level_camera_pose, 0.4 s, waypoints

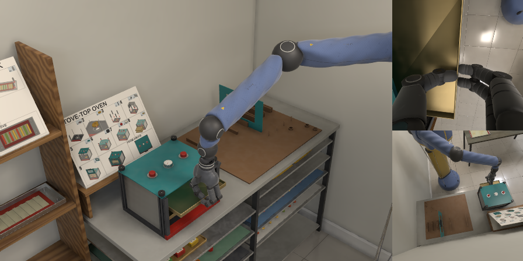R 4 1295 1515, -6 100 5, 72 8 -69, 0, tips 0 -11 158, 15 9 160, -15 9 159. Base. Camera 1440, -1 54 84, 100 2 0
R501824629494600505572508431000t500500500i500500500m500500500 B500500500

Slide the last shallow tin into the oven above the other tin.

R500824629493600505572509431000t500515491i500486491m500485490
